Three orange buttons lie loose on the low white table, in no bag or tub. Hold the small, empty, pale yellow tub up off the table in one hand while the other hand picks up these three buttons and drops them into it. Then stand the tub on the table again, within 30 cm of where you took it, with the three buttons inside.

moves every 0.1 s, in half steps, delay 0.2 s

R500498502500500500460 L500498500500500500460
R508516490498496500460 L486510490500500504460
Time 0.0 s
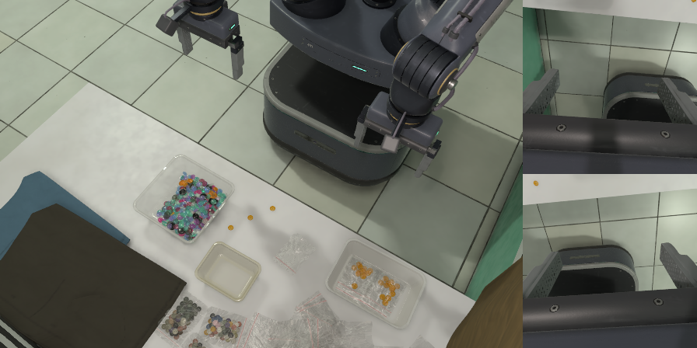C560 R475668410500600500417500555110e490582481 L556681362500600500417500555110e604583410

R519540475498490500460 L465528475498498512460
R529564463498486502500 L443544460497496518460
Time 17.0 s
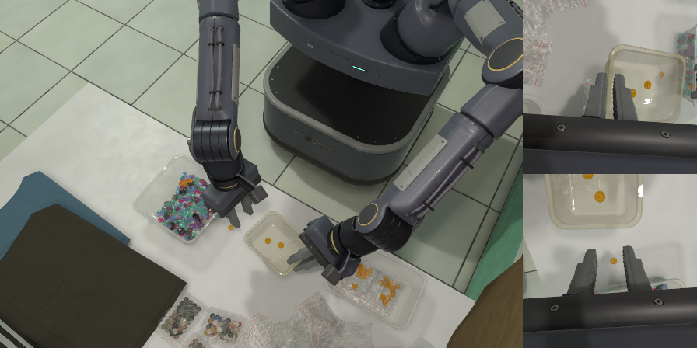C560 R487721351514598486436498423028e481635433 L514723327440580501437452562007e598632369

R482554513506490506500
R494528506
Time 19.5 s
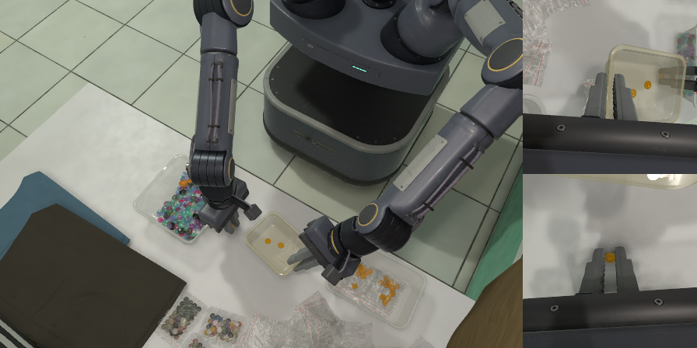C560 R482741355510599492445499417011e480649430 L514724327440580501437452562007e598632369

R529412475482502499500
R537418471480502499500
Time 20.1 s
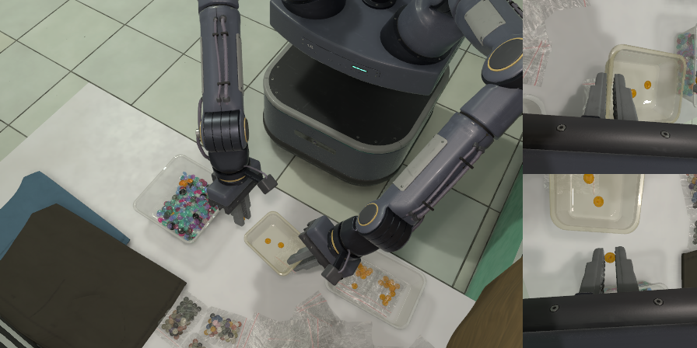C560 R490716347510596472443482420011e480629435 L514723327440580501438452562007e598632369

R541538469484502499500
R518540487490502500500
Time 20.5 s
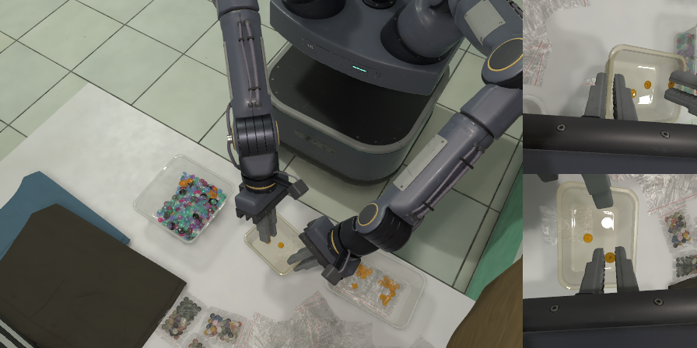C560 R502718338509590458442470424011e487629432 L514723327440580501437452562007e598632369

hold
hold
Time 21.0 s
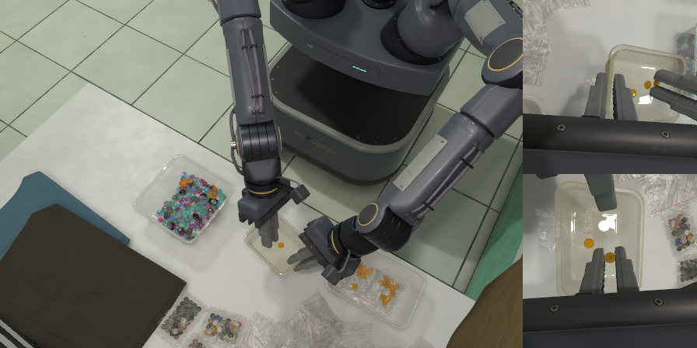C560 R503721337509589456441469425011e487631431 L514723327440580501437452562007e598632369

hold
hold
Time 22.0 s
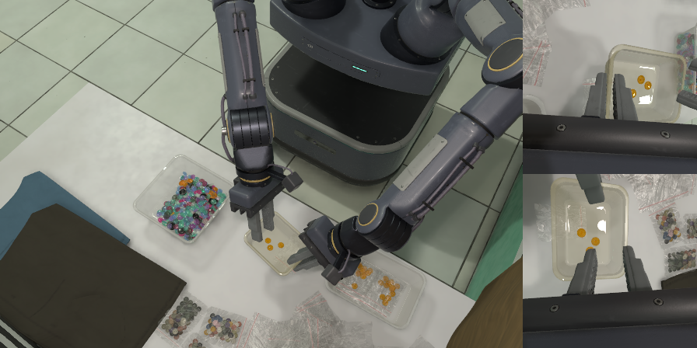C560 R497712339509589455441468426028e483625436 L514723327440580501438452562007e598632369

R476480511 L421522473498482498500
L415526469498478496500
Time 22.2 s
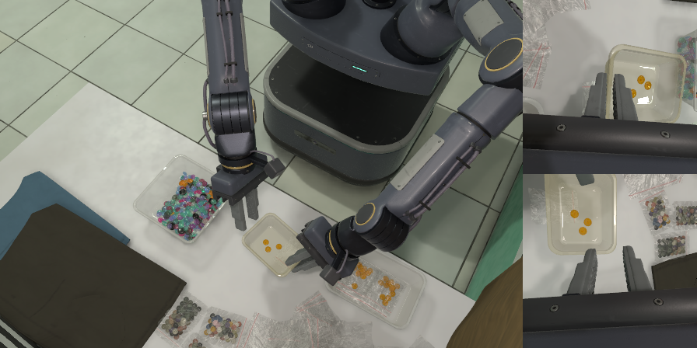C560 R491707342509589455441468426028e479621440 L513724326441580500436453561007e595633369

L427536476498482496500
R500500502 L448544484498488498500
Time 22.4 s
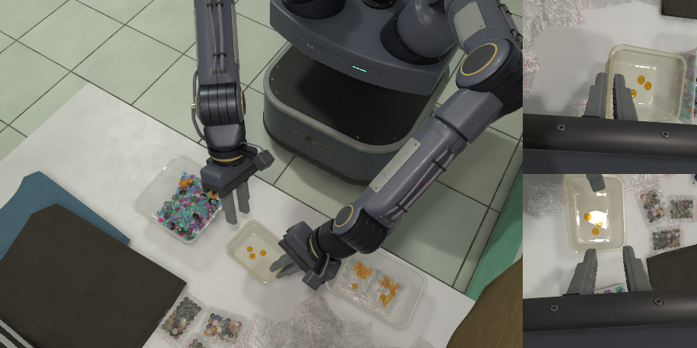C560 R487704344509589455441468426028e477620442 L503727323442581495431454556007e586636369

L476542491498492500500
L492530498
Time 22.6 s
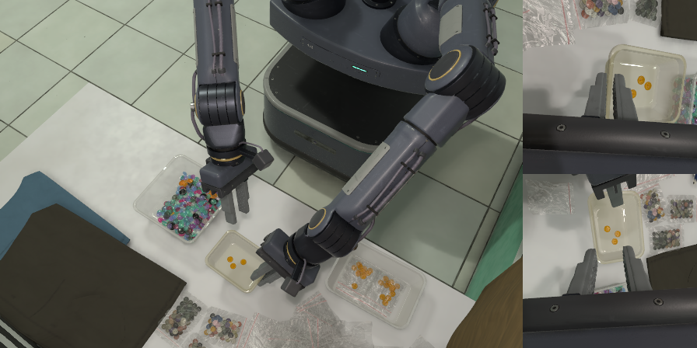C560 R487704344509589455441468426028e477620442 L494731321443582491427455552007e577641371

L502514500
hold
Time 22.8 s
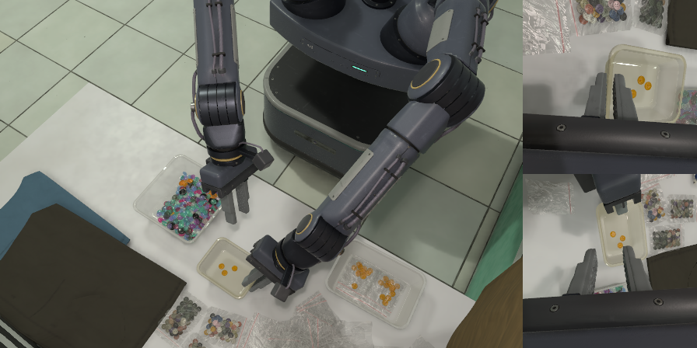C560 R487704344509589455441468426028e477620442 L491736320444582489425456550007e573646371

hold
L502502502500500500519
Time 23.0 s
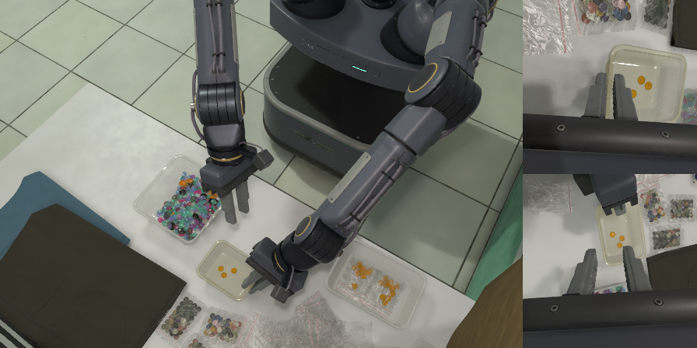C560 R487704344509589455441468426028e477620442 L491737319444582488425456549007e573647371

hold
hold
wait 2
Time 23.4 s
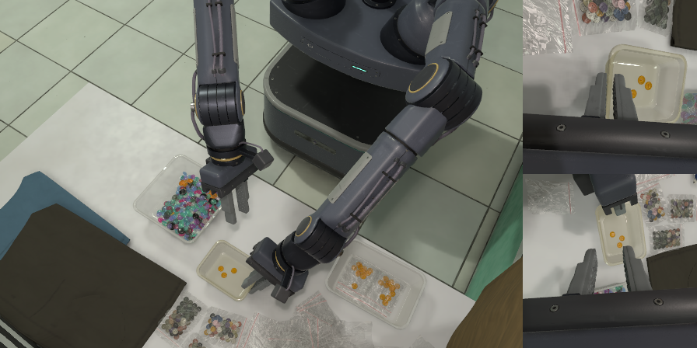C560 R487704344509589455441468426028e477620442 L491737319444582488425455549007e573647371

L500496500
L506486502
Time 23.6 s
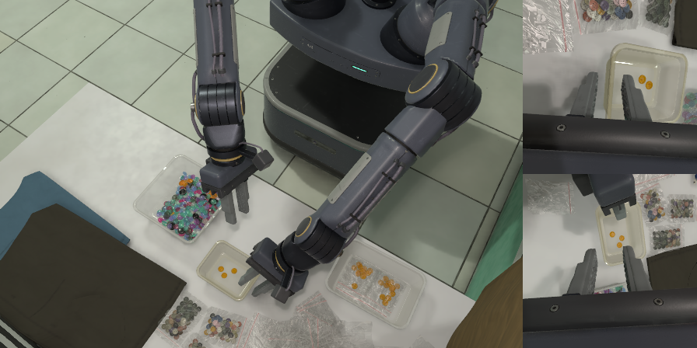C560 R487704344509589455441469426028e477620442 L491738320444582489425455549026e573648371

L518470505
L530456505
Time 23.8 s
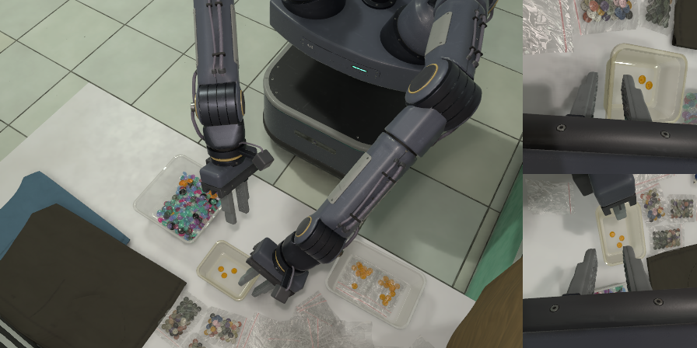C560 R487704344509589455441468426028e477620442 L491738320444582488425456549026e573647371

L536448507
L538442507
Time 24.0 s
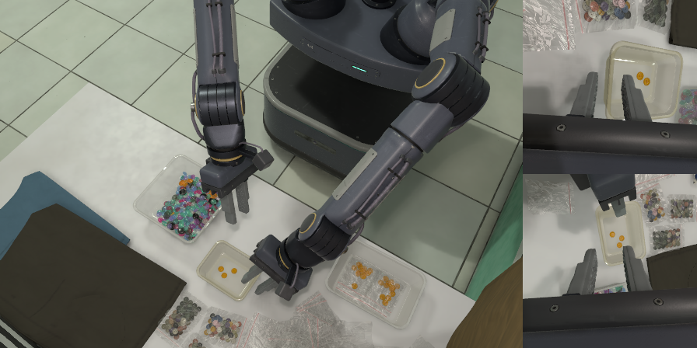C560 R487704344509589455441468426028e477620442 L493734320444582488425456549026e574644371

L538436507
L530436507
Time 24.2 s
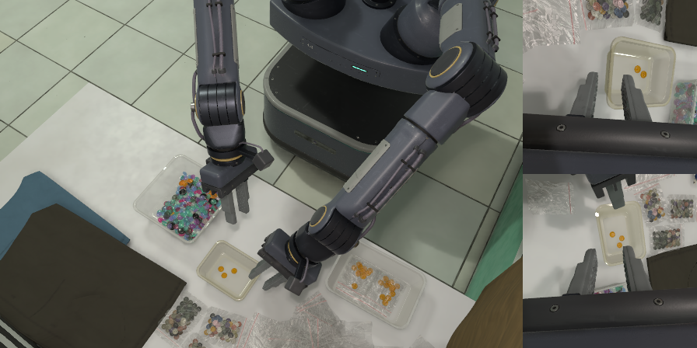C560 R487704344509589455441468426028e477620442 L497728320444582488425456549026e578638371

L516446507
L506466506
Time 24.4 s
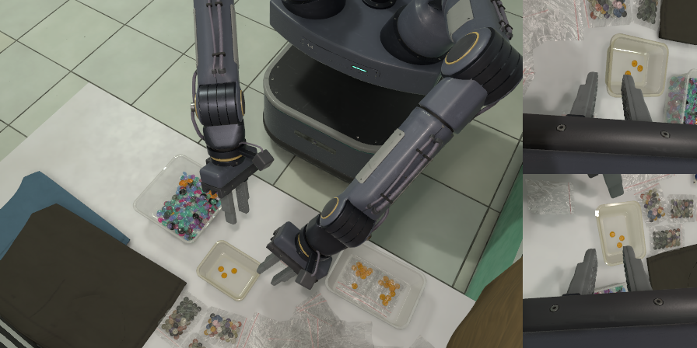C560 R487704344509589455441469426028e477620442 L501721321444582488425456549026e582632371

L502484504
L500496502
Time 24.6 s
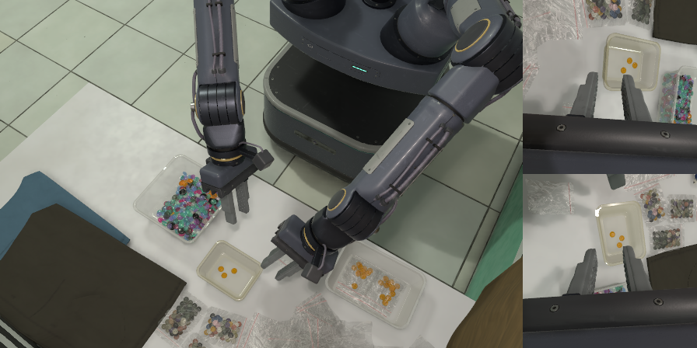C560 R487704344509589455441468426028e477620442 L503716321444582488425456549026e585627373

hold
hold
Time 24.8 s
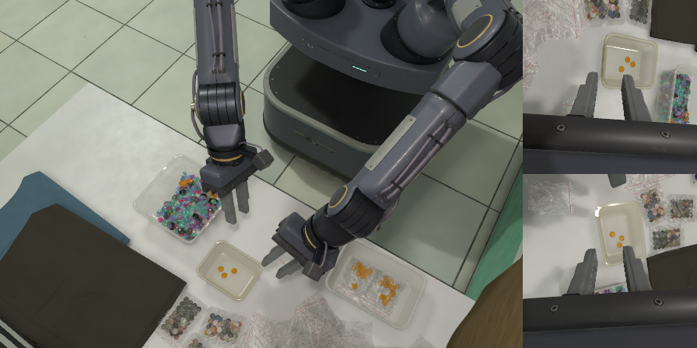C560 R487704344509589455441468426028e477620442 L503715322444582488425456549026e585625373

hold
hold
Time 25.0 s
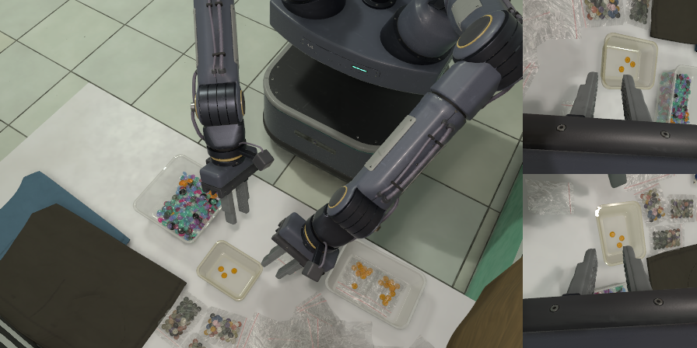C560 R487704344509589455441468426028e477620442 L503715322444582488425456549026e585625373

hold
hold
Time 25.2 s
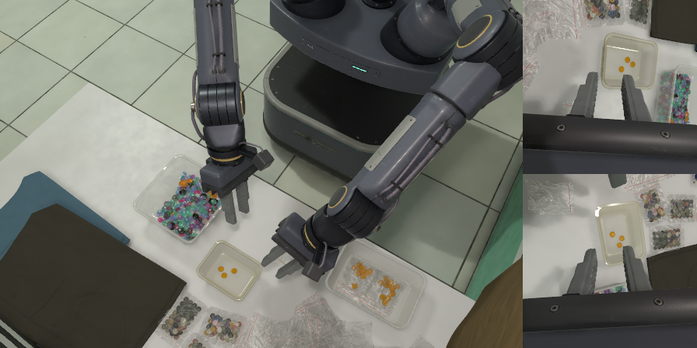C560 R487704344509589455441468426028e477620442 L503715322444582488425456549026e585625373

hold
hold
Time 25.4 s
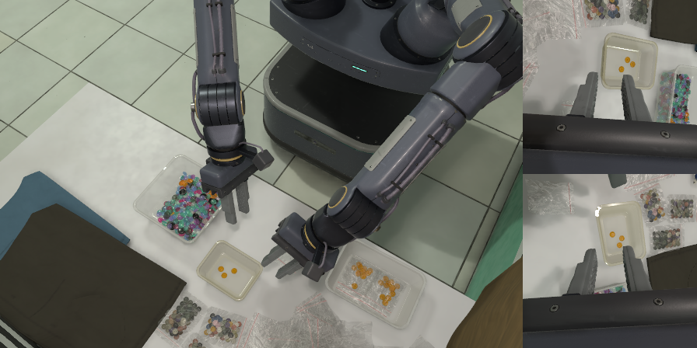C560 R487704344509589455441468426028e477620442 L503715322444582488425456549026e585625373

done
